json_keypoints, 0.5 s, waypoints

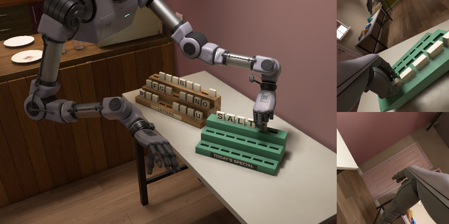R 422 -327 214, 38 -48 -79, 86 -13 49, 96, tips 15 -12 123, 26 105 124, 5 106 125, -16 106 122, -40 102 103. L 605 176 137, 14 9 -99, 7 99 10, 18, tips 15 -30 125, 22 -63 126, 5 -63 125, -12 -42 58, -28 -39 53. Base. Camera 876 -1097 965, -41 75 -52, 89 46 -4
{"right": {"points": [376.0, -269.0, 308.4, 371.9, -319.1, 184.9, 471.6, -334.0, 242.2], "thumb": [15.0, -12.1, 123.1], "index": [25.9, 105.4, 124.4], "middle": [5.0, 106.3, 125.3], "ring": [-16.1, 106.2, 121.7], "little": [-39.7, 102.0, 103.2]}, "left": {"points": [588.9, 164.4, 254.9, 606.5, 194.6, 138.5, 603.9, 157.0, 134.6], "thumb": [15.1, -29.9, 124.9], "index": [21.9, -63.1, 125.6], "middle": [5.0, -62.6, 125.4], "ring": [-11.6, -41.8, 58.4], "little": [-27.5, -39.3, 52.9]}, "base": [0.0, 0.0, 0.000]}

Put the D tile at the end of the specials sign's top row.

{"right": {"points": [376.1, -269.0, 308.6, 372.0, -319.1, 185.1, 471.8, -334.0, 242.4], "thumb": [15.0, -12.0, 123.1]}, "left": {"points": [571.8, 175.6, 283.7, 583.0, 206.1, 166.7, 586.5, 169.6, 163.4], "thumb": [15.1, -30.2, 124.9], "index": [21.5, -63.5, 125.6], "middle": [5.0, -63.0, 125.4], "ring": [-11.5, -40.4, 65.9], "little": [-27.3, -37.7, 59.1]}}
